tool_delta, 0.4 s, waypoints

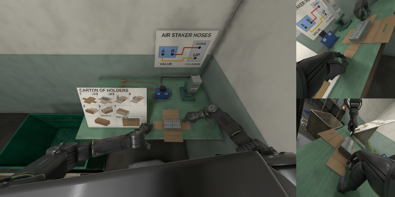R 292 733 301, -9 100 0, -99 -9 6, 24, tips 13 14 91, 14 65 92, 5 36 63, -8 34 56, -18 33 50. L -6 728 232, 4 100 8, -47 9 -88, 0, tips 28 -66 79, 24 -92 101, 4 -34 54, -8 -32 49, -18 -32 46. Base. Camera 740, 0 82 58, 100 0 0

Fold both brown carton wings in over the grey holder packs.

R498504512500500499499i500500500m500500500r500501500l500500500 L506500511t500500500i500500500m500500500l500500500 B500500500
